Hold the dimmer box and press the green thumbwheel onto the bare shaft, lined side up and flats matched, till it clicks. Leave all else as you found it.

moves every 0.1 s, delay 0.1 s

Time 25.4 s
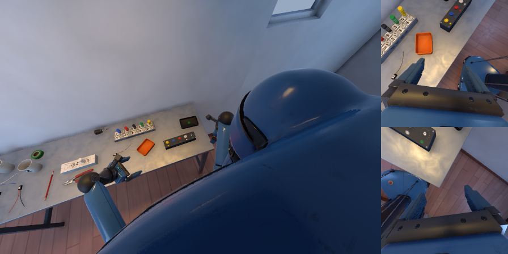C558 R540684356495599515550489586094e533649271 L424679307533580550571513431094e450649214

hold
B503497498
B511488494
B520477490
B526470487
B528468486
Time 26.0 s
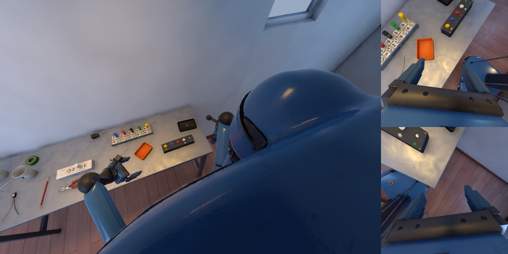C557 R540683357495599516550488586094e533649271 L424679309534579551571514431094e450649214

B525471487
B517480491
B508491496
hold
hold
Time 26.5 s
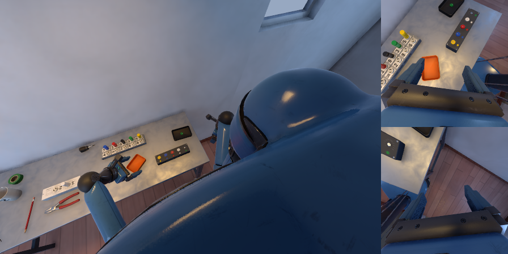C558 R540684355495599515550490586094e532649269 L423679306533580550571513431094e449649212

hold
hold
hold
hold
hold
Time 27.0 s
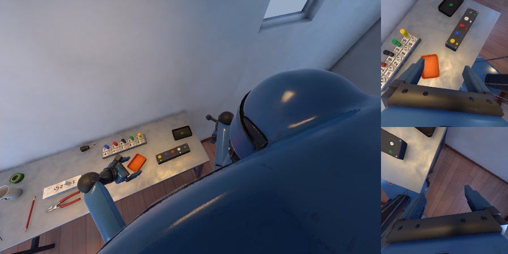C558 R540684355495599515550489586094e533649270 L424679307533580550571513431094e449649213

hold
hold
R490503504499500500460 L503505503500502498488
R479509510498499499460 L507512508500505497500
R467513515498498499460 L511518512500507495500
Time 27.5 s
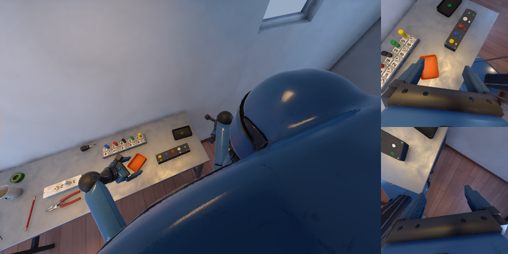C558 R537685357495599514549490586094e533649272 L425681309536579550570512430094e449649216

R458516518497498499500 L513522514500509493500
R454516518497498499460 L513524514501510492500
R454516518497498499468 L513524513501510492500
R454516518497498499500 L513524513501509492500
R454516519496498500500 L513524513502509492500
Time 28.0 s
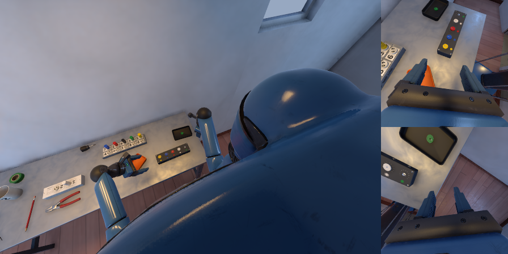C558 R514693367498600508546493589042e534649283 L432693316555572542557504418082e444648223

R455517519496498500500 L513524513503509492500
R456519518497498499500 L512524512503509492500
R460518516497498499500 L510522510502508493500
R467516513 L508518508502506494500
R476512509499499501500 L506514505502504496500
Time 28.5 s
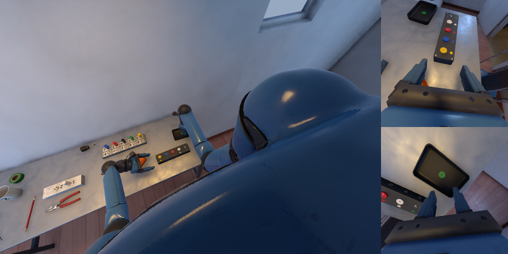C558 R490704376500600501542499591042e525646301 L439706322572561534543500410082e437645236

R485508506499499501500 L504509503501503497500
R493504503
R499501500500500500500 L501500500
hold
R500499500
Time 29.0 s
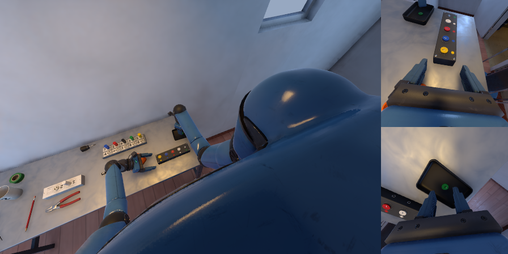C558 R484707378500600500542500591042e521644307 L440710324575557533540500408082e433643242

L500500500
hold
R500500501
hold
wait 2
R500507501500500500488 L509503505501500500494
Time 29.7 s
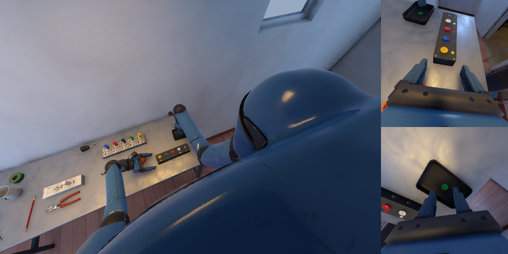C558 R484707378500600500542500591042e521644307 L440710324575558533540500408082e433643242

R500515502 L518506510
R500518502 L521505510
R500516501 L519503509
R500512500 L515502506
R500508499 L511501504
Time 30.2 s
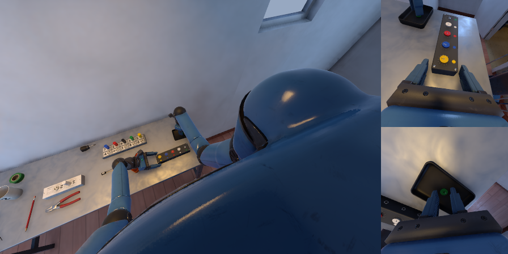C558 R484714379500600500542500591030e520644308 L448712328575557533540501408076e435642244

R500506499
R500505500 L501500500
hold
hold
hold
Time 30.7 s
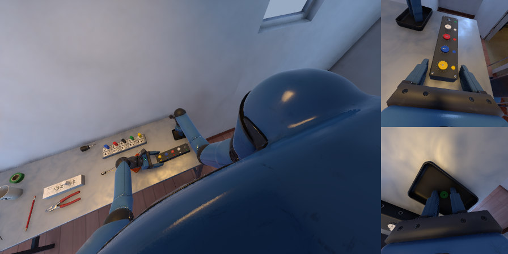C558 R484717379500600500542500591030e520643309 L451712329575557533540501408076e436642245

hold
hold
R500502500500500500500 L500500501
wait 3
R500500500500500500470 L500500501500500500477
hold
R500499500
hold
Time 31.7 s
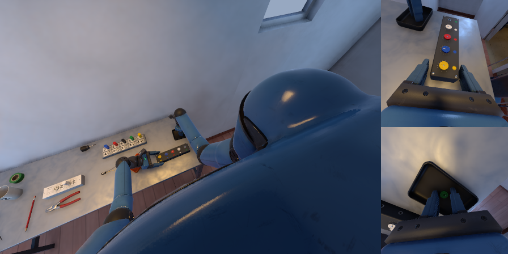C558 R484717379500600500542500591030e520643309 L451713329575557533540501408066e436642245

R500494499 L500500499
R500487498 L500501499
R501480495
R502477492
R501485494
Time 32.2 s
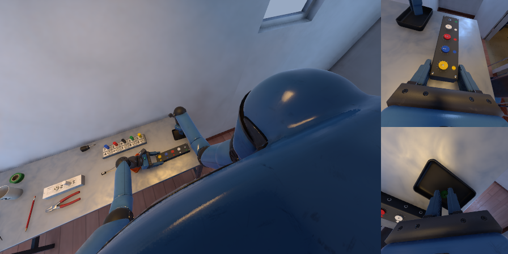C558 R484710378500600500542500591019e521644307 L451713329575557533540501408064e436642245

hold
R500500500
hold
R500499500500499500500
R501497497500494500500
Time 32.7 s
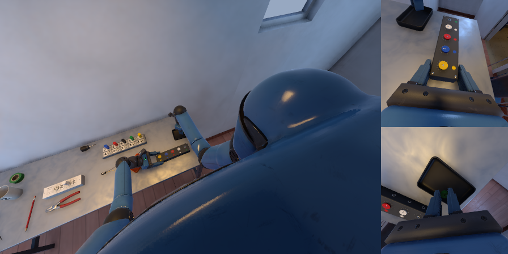C558 R485708377500600500541500591019e521645306 L451713329575557533540501408064e436642245

R501495493500487500500
R502493489500479500500
R503491486500473500500
R503491484500471500500
R503491484499471500500
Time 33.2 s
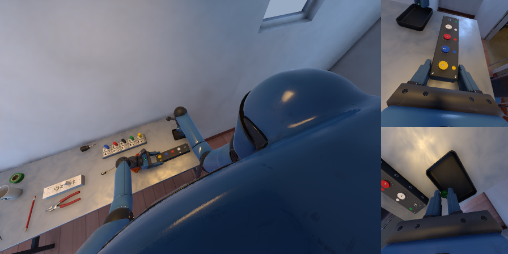C558 R486704371500600501506500600019e523646301 L451713329575557533540501408064e436642245

R504493483499470500500
R504494482500470500500
R504496483500471500500
R504498482500471499500
R504500482500470500500
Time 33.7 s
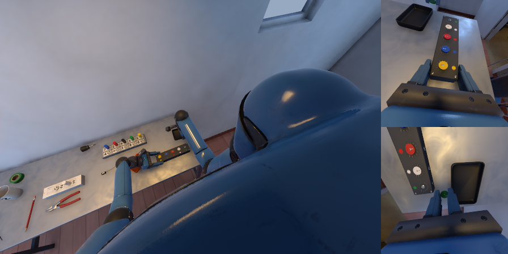C558 R488701362500600500451500587019e527648293 L451713330575557533540501408064e436642245

R504501482499470500500
R504503482499471500500
R503506483500471500500
R503508484500474500500
R503508486500478500500
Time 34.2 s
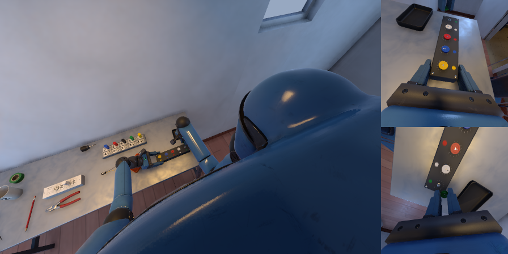C558 R490703352500600500412500548019e532649285 L451713329575557533540501408064e436642245

R502507490500487500500
R501505494
R501504497
R500503499
hold
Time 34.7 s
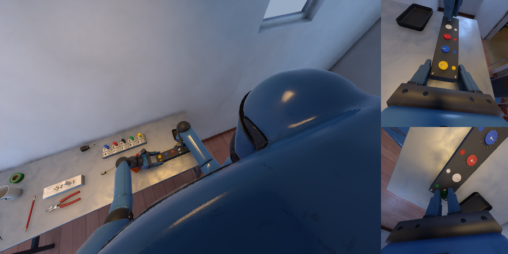C558 R491706348500600500406500533019e534649281 L451713329575557533540501408064e436642245

R500500500
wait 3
R500502499
R499505499
R499505499
R500503500
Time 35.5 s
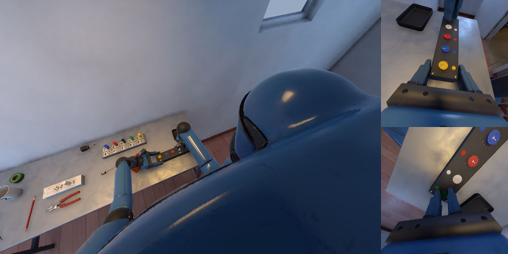C558 R491708348500600500406500533019e534649281 L451713329575557533540501408064e436642245

R500502501500497500500
R499502501500495500500
R500502500500499500500
R500502499500504500500
R501501499500507500500
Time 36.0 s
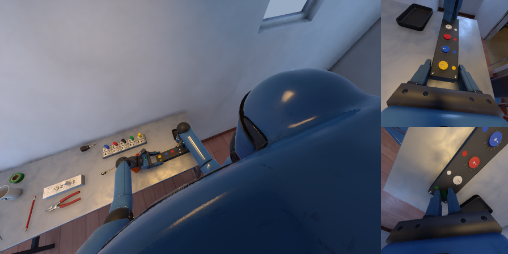C558 R491708348500600500405500531019e534649281 L451713330575557533540501408064e436642245

R502500500500507500500 L500501500
R501501500500502500500
R500501501500496499500
hold
R500502500500498500500
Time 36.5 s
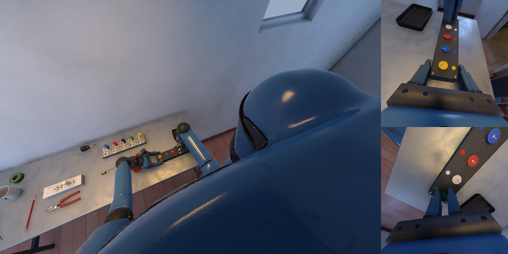C558 R491708348500600500406500534019e534649281 L451713330575557533540501408064e436642246

hold
hold
R500504500
R500506500
R500507500
R500508500
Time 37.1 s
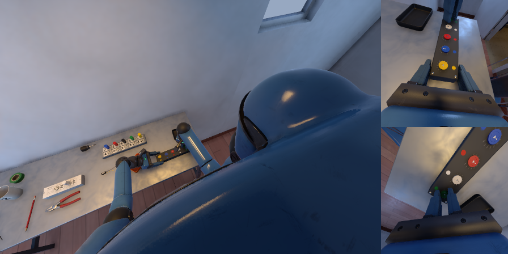C558 R491708348500600500406500533019e534649281 L451713330575557533540501408064e436642246

hold
R500508500
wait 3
R500504500
R500500500
R500499500
R500498500
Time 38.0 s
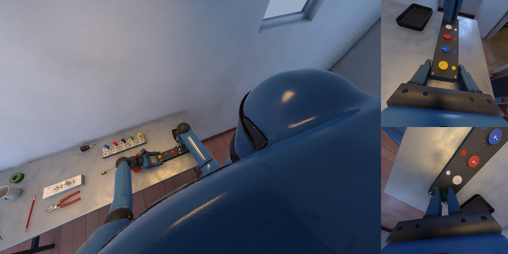C558 R491708347500600500406500533019e534649280 L451713329575557533540501408064e436642245

hold
hold
hold
R500500501500500500515 L500501500500500500516
hold
hold
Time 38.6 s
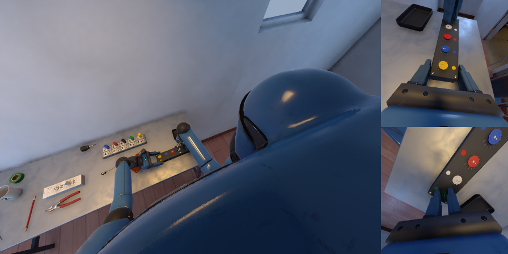C558 R491708348500600500406500533019e534649281 L451713329575557533540501408064e436642245

R500499500 L499499500
R500491500501500501500 L496494499
R501482499503500502500 L492489496
R505474495507500504500 L487483494
R510471490510500506500 L484478492
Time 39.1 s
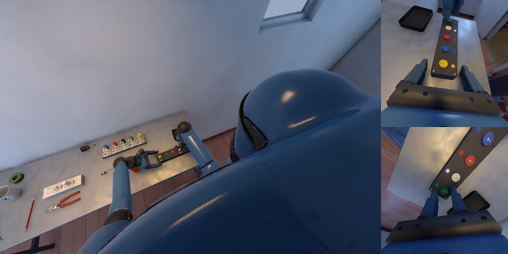C558 R491703347498600504406497533034e535649279 L449710328575557533540500408080e436643243

R515474485511500507500 L483477492
R517479483511500506500 L485479493
R514485486509500505500 L488483495
R510491491506500504500 L491489497
R505496496 L496495499
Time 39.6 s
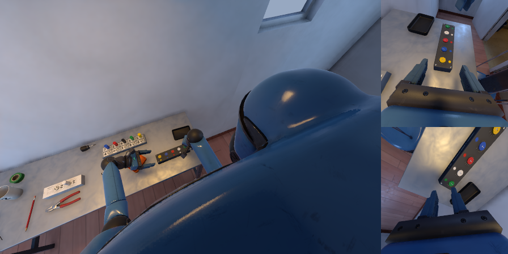C558 R498691340487597522407480531034e546646261 L440699325575557533540501408080e435644239

L499499500
hold
hold
hold
hold
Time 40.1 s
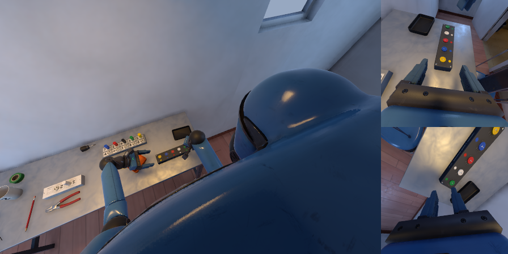C558 R499690339486596523407479531034e548645257 L440698324575557533540500408080e435644238

R500500499
R500500499 L500499500
hold
hold
hold
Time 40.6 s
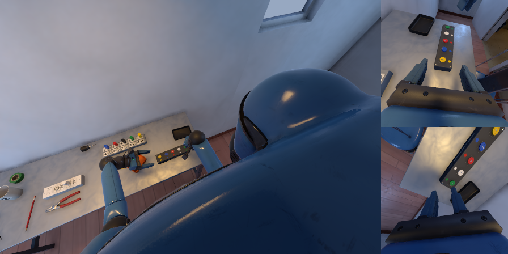C558 R499690339486596523407479531034e548645257 L440698324575557533540501408080e435644238

hold
hold
hold
hold
hold
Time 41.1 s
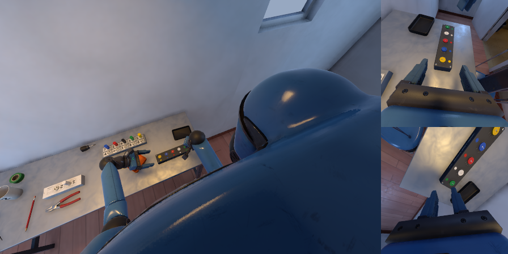C558 R499690339486596523407479531034e548645257 L440698324575557533540501408080e435644238

hold
hold
hold
hold
hold
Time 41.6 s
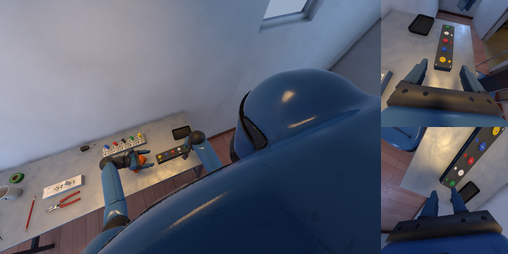C558 R499690339486596523407479531034e548645257 L440698324575557533540501408080e435644238

done
